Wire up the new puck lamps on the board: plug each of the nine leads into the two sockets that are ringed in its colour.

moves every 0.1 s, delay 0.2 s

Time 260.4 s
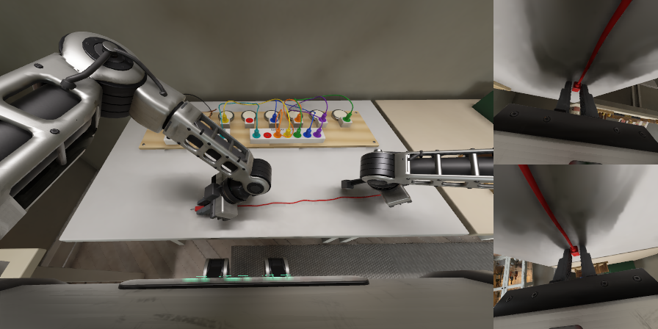C555 R608615302571570505493500600017e618534268 L463615290429570494508500400017e447531307 E499555

hold
hold
hold
R497486501 L502486501
R493470502 L504469503500500499500
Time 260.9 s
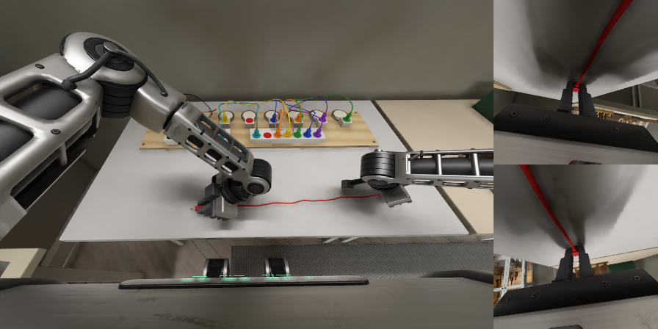C555 R608615302571571505493500600012e618534267 L463615290429570494508500400012e448531307 E499555

R487456506502502502500 L507455507501499497500
R481450511504504505500 L509449512503497495500
R475449516505508510500e500481501 L510449518504495490500e476460495
R471451520507512514500e497480506 L510451522505493485500e469460491
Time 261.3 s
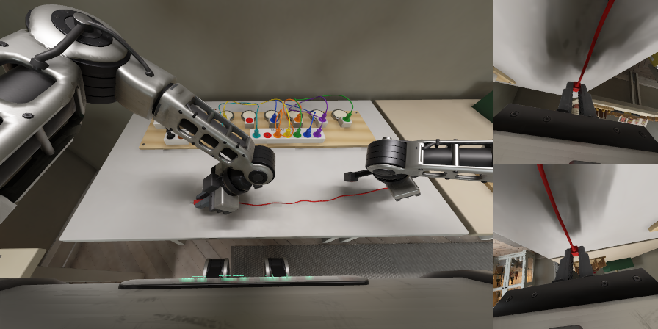C555 R603601304569573506495497600012e620529264 L466601293432573495509501400012e443519307 E499555

R467454525507514516500 L510454527505491482500
R465458528507515517500 L511458531504490482500
R462462532507516518500 L512463536503490481500
R461467535507517519500 L512467539504489481500
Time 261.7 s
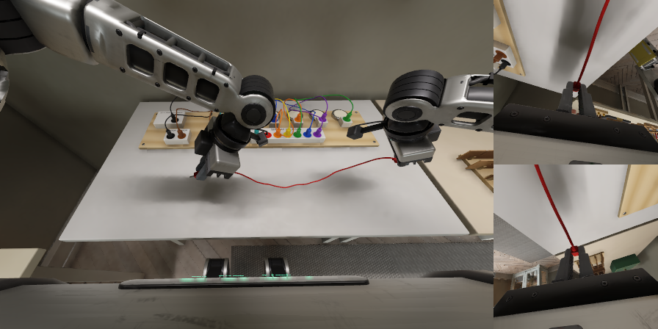C555 R590580313552585503514488598012e617521269 L470579303451587493521505402012e428505302 E499555

R459473537507517518500 L511472542505489481500
R459478539509518517500 L512477545506489481500
R460483539511518517500e482491520 L512483545508488482500e489501497
R462487539513517516500 L511488544510488483500e490501497
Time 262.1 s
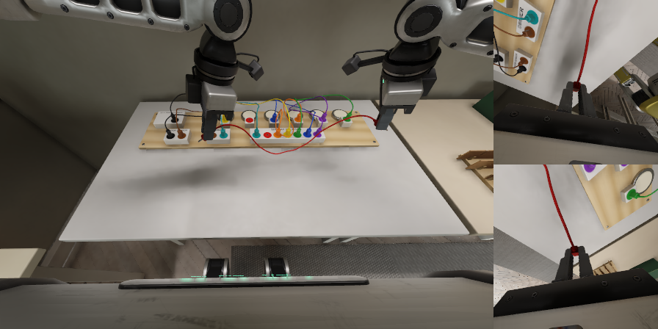C555 R575567327531595501539486591012e612517277 L475566318476597493536502407012e420503300 E499555

R464490537515516516500 L511491543512489483500e490504498
R466493536516515515500 L510494541513490483500e489506498
R468496535517514515500 L510496540514490484500
R468498533518514515500 L510497538515490484500
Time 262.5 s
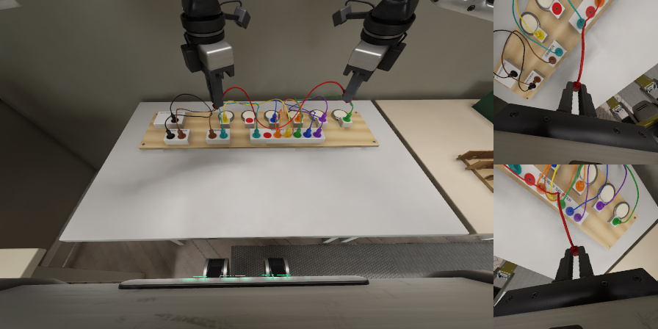C555 R556560345506598517568483572012e603515286 L480560340506600507554503416012e415505299 E499555

R469500532518514515500 L509499537515491484500
R469502532518513515500 L509502537515492484500
R469504532518513515500 L509505538515492484500
R469509532517513516500 L510509537514492484500e495515501
